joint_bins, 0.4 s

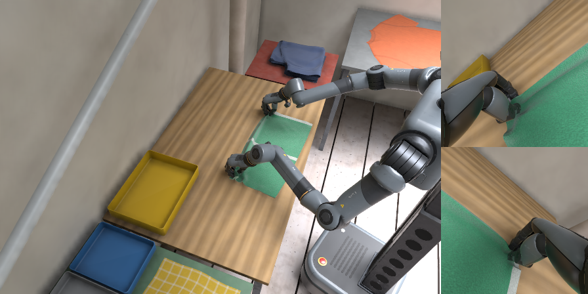R joints 54 31 -72 61 42 -37 44, 720 -109 19, 1 1 -100, 97 26 1, 0, tips 16 37 124, 24 53 125, 6 53 125, -13 48 121. L joints 13 27 -22 89 5 -62 44, 615 286 19, 1 0 -100, -97 -26 -1, 5, tips 18 -40 121, 25 -59 124, 6 -63 125, -13 -55 121. Torso joints 710. Base. Camera 77 1040 1234, 42 -51 -75, -77 -64 0

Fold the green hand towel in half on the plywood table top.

126 136 131 143 119 121 137 0 128 128 128 128 128 128 128 128 128 128 128 128 125 129 130 138 128 122 128 0 128 128 128 128 128 128 128 128 128 128 128 128 128 128 128 128
